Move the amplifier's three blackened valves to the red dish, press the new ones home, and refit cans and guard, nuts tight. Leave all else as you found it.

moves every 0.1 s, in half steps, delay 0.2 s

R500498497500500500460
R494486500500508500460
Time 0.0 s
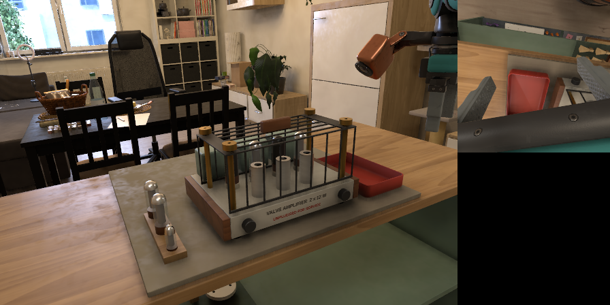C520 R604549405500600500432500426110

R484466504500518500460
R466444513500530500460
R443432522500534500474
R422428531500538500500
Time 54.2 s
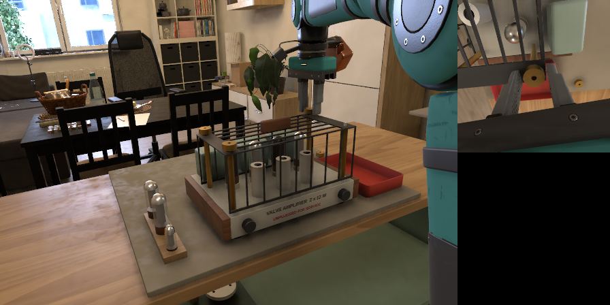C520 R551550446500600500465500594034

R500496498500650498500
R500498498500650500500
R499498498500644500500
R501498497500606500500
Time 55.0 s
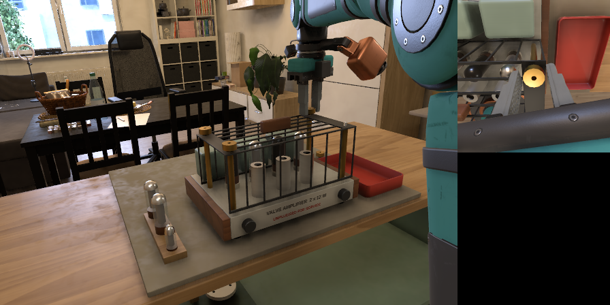C520 R550550447500600500580500559034

hold
R500498497500454500478
R500498497500408500500
R500498497500368500500
R500496497500354500500
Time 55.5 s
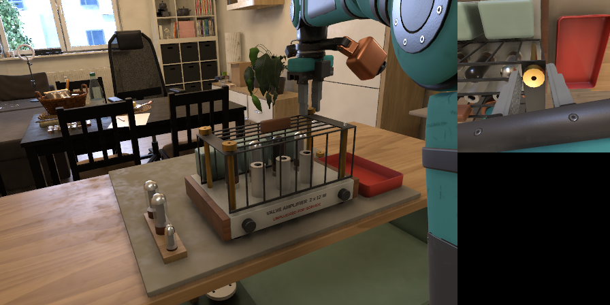C520 R550550447500600500574500567026

R501498497500350500500
R501498497500348500500
R500498498500348500500
R500498498500348500500
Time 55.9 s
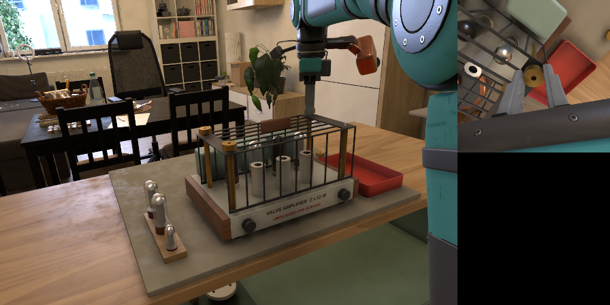C520 R550550447500600500505500600026

R501496498500350500500
R499496497500350500500
R500496497500350500500
R500498497500348500500
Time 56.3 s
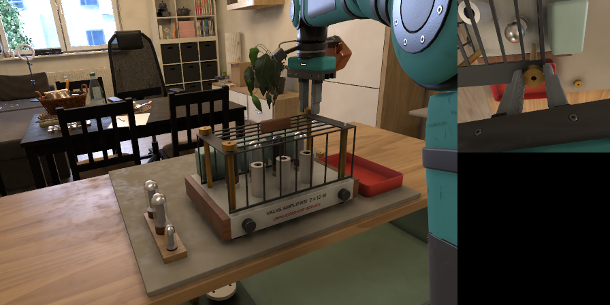C520 R550550447500600500429500570026

R501498497500348500500
R499498498500348500500
R500496498500350500500
R500496498500350500500
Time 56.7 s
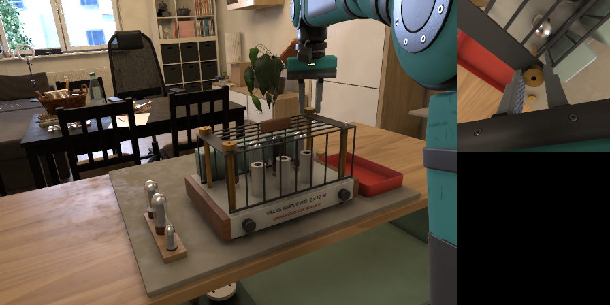C520 R550550446500600500400500494026

R499496497500350500500
R499498497500348500500
R500498497500348500500
R499496498500348500500
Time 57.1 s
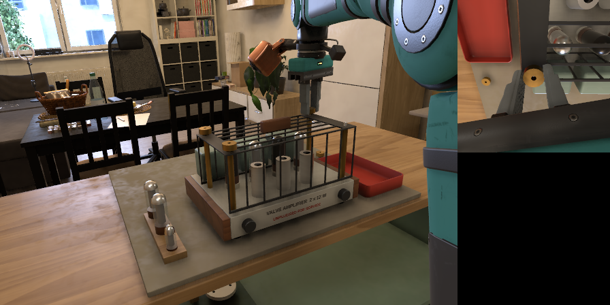C520 R551550447500600500437500422026

R499496498500350500500
R500496498500350500500
R500496498500350500500
R499498498500348500500
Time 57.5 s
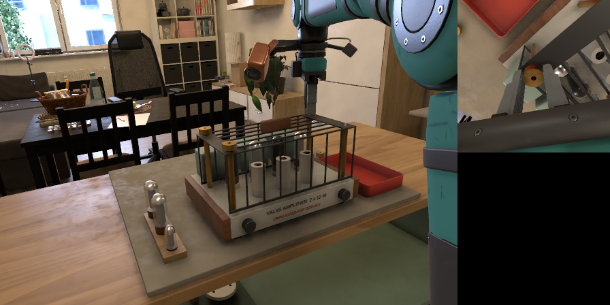C520 R551550447500600500516500401026

R499498497500348500500
R500498497500356500500
R500498497500396500500
R498498496500440500500
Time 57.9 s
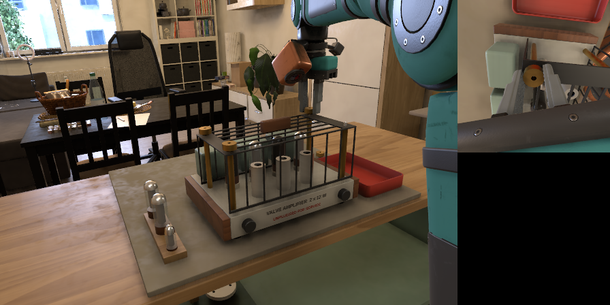C520 R550550447500600500584500445026

hold
R499498496
hold
hold
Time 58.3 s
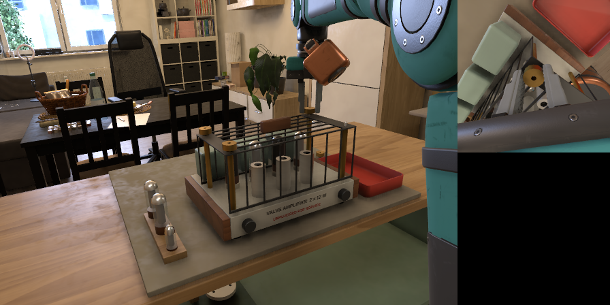C520 R550550447500600500598500478026

R499498496500548500510
R499498496500594500508
R500496498500632500500
R501496497500646500500
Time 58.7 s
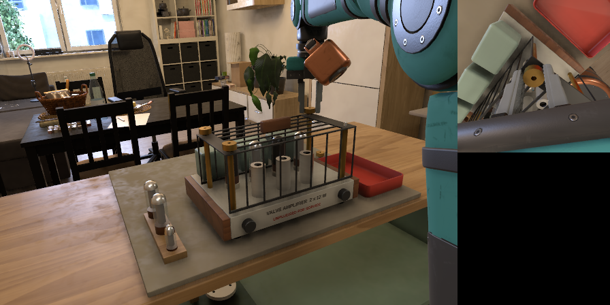C520 R550550447500600500595500469035

R501496497500650500500
R500496497501652501500
R499496497502652501500
R501496498502652501500
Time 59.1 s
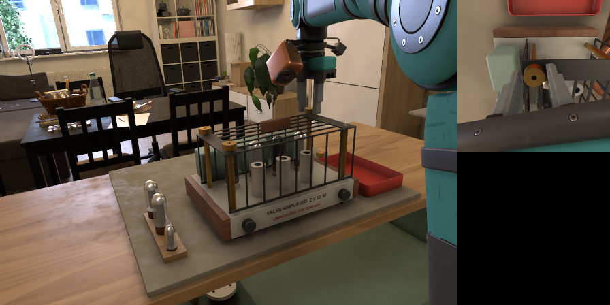C520 R550550447500600499544499410034

R501498496502650500500
R502498498502650500500
R501498496502650499500
R501496497500652500500
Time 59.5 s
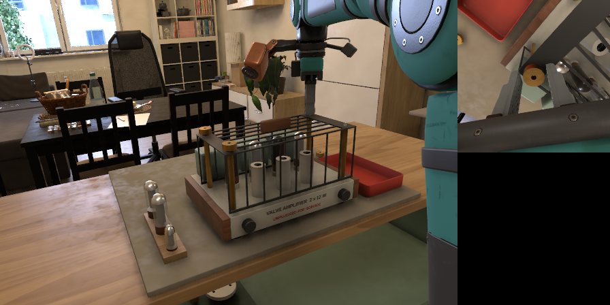C520 R550550447500600500463500407034

R500496497500652500500
R500496497500652500500
R499496497501650498500
R499496496502650499500
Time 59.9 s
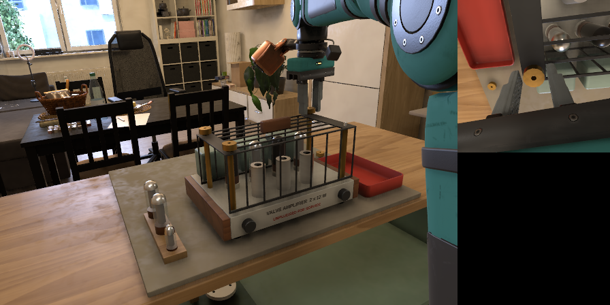C520 R551550447500600499406500465034

R500498496502650498500
R499498496502650500500
R501498497500652500500
R501496497500652500500
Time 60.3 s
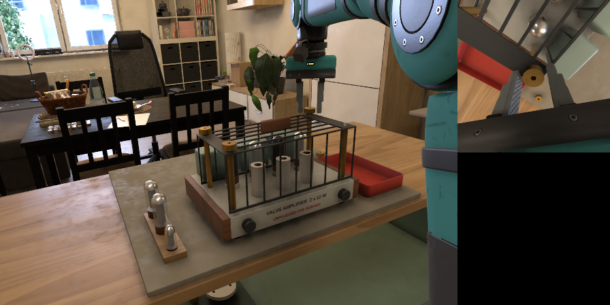C520 R550550446500600500411500546034

R500496497499652499500
R499496497498650499500
R499496497498650499500
R500498498500650500500
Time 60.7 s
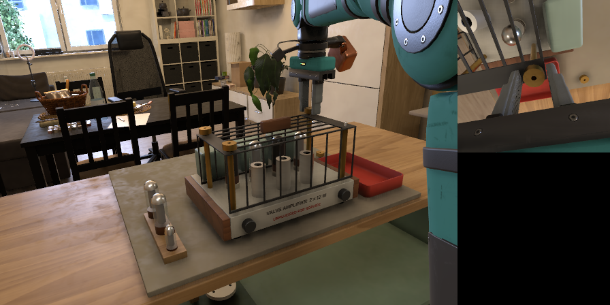C520 R550550446500600500475500597034

R500498498500650500500
R501498498500644500500
R501496497499606498500
R500496497
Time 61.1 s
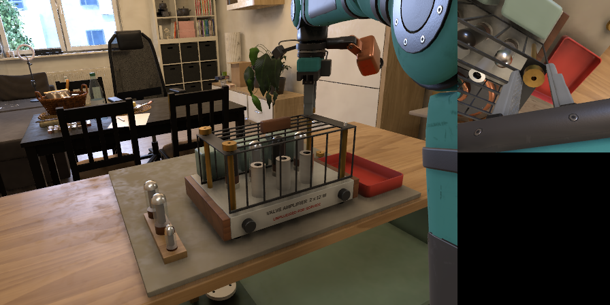C520 R550550447500600500555500584034

hold
hold
hold
hold
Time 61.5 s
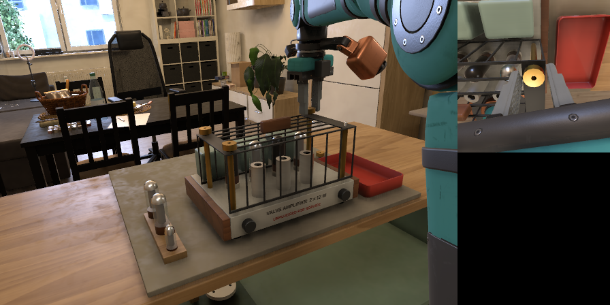C520 R550550447500600500581500559034

R500498497502454501478
R500498497502408501500
R500498497500368500500
R500496497500354500500
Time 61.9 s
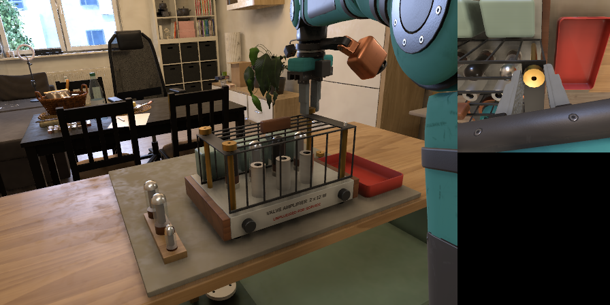C520 R550550447500600500569500573026

R501496497500350500500
R501496497500348500500
R501496496500348500500
R500496496500348500500
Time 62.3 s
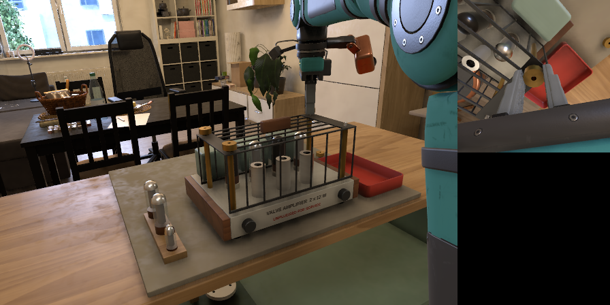C520 R550550447500600500494500600025

R501496498500350500500
R499496497499350502500
R500496497499350502500
R500496497500348500500
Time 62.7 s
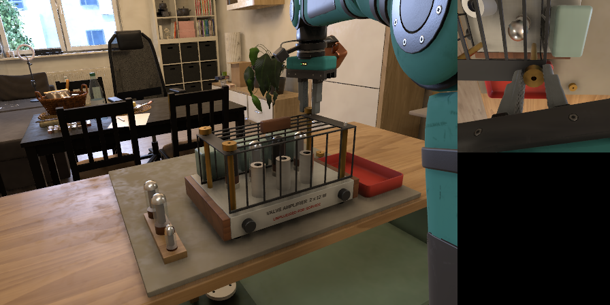C520 R550550446501600500422501563025

R501496497501348502500
R499496498501348502500
R500496498500350502500
R500496498500350500500
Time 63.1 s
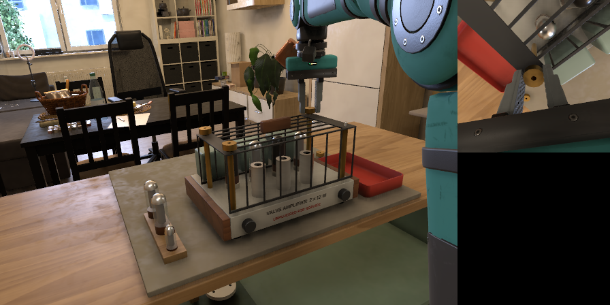C520 R550550446501600500401501484025

R499496497499350502500
R499496497499348502500
R500496497499348501500
R501496497500348500500
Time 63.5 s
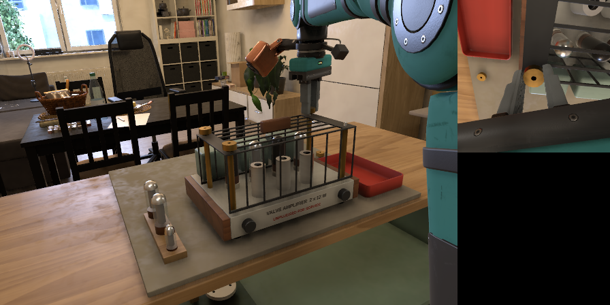C520 R551550447500600500445500416025

R499496498500350500500
R500496498500350500500
R500496498498350500500
R499496498500348500500
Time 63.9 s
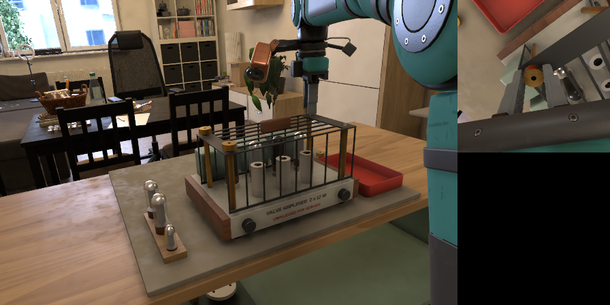C520 R551550447500600501526501403025

R499496497500348500500
R500496497500356500500
R500498497499396498500
R501498497499440498500
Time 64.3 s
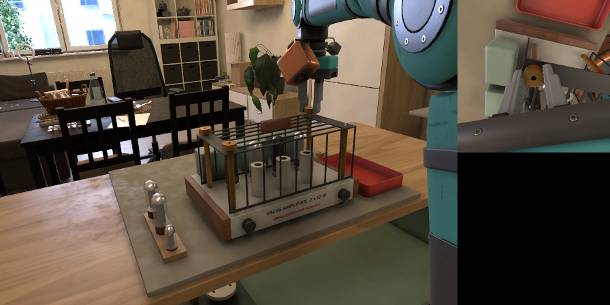C520 R550550447499600500589501454025

hold
hold
hold
hold
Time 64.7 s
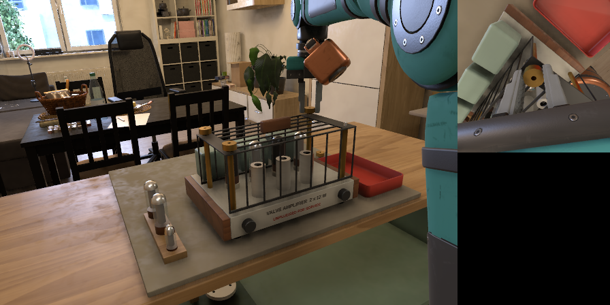C520 R550550447500600500598500478025

R499498496500546500510
R499498496500594500509
R499498496500632500500
R501496497502646499500
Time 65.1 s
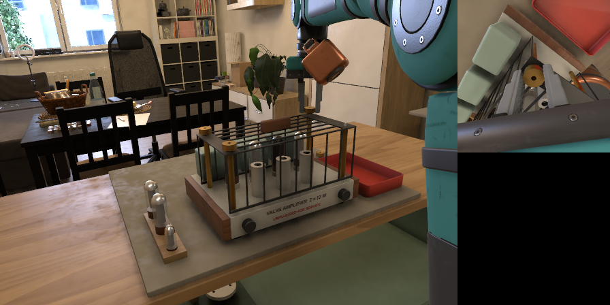C520 R550550447500600500592500461034

R501496497502650499500
R500496497500652500500
R499496497502652501500
R501496498502650501500
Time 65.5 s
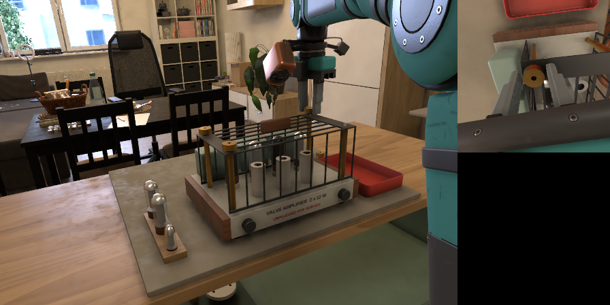C520 R550550447500600500535500406034

R501496496502650500500
R500496496502650500500
R499498496500652500500
R501498497500652500500
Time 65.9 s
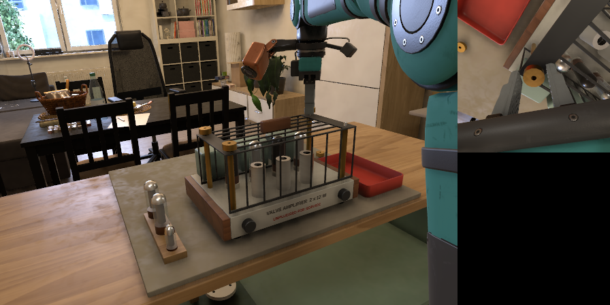C520 R550550447500600500454500411034

R500498497500652500500
R501496498503650500500
R499496497503650499500
R500496498502650499500
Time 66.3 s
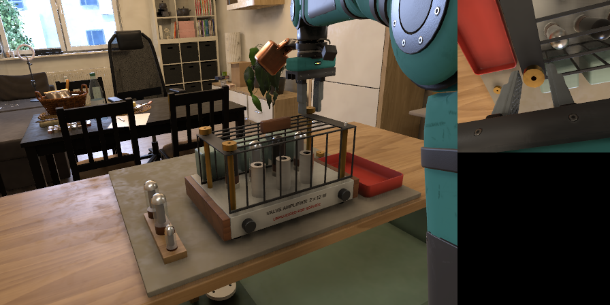C520 R550550447500600499403500475034

R500496496500650498500
R499496496500652500500
R499496496500652500500
R501498497500652500500
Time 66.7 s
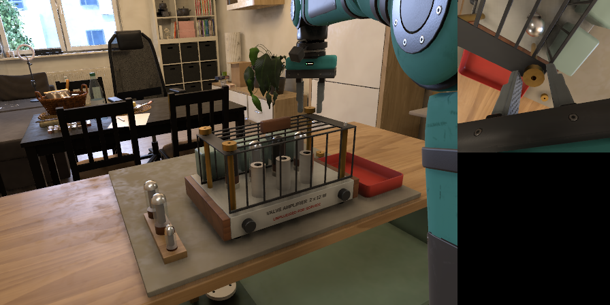C520 R550550447500600500416500555034

R500498497499650499500
R501498498499650497500
R501496498499650497500
R500496498500652498500
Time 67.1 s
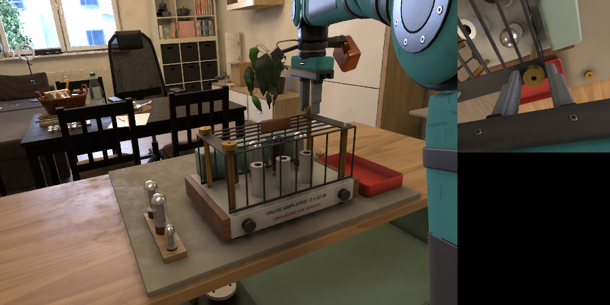C520 R550550447500600500485500599034

R500496496500652500500
R499498496500644500500
R500498496500604500500
R500498497500558500500
